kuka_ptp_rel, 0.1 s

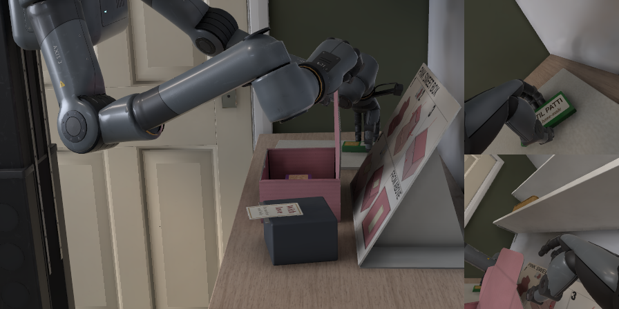R joints 9 12 24 102 96 -79 -45, 559 -215 288, 24 82 -52, 52 34 78, 46, tips 17 3 124, 27 88 125, 6 44 75, -13 40 67. L joints 43 14 -33 36 0 -79 107, 666 314 29, -1 0 -100, -18 -98 0, 49, tips 17 -14 123, 27 -80 125, 6 -80 125, -16 -81 121. Torso joints 828. Base. Camera 494 -1453 506, -9 96 -27, 100 8 -5

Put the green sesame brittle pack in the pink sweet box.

L: GRIP(45.5)
L: SET_thumb({thumb_x 0.0, thumb_y -4.4, thumb_z 0.0})
L: SET_index({index_x 0.2, index_y 0.9, index_z 0.0})
L: SET_ring({ring_x -0.5, ring_y 2.3, ring_z 0.0})
